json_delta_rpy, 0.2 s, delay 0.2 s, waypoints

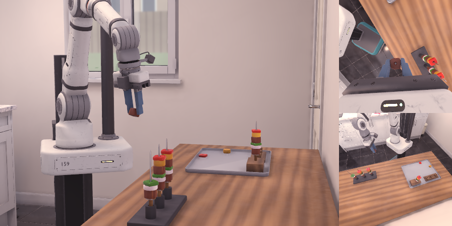R 499 163 257, -11 13 -98, 81 59 -1, 29. Base. Camera 1973 -102 432, -96 25 -12, 25 97 0

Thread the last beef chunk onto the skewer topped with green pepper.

{"arm": {"position": {"x": 104.1, "y": -36.9, "z": 0.0}, "rotation": {"roll": 4.4, "pitch": 3.1, "yaw": -32.1}, "grip": 0.24}, "base": {"forward": 0.3, "left": 0.0, "turn_left": 0.0}}
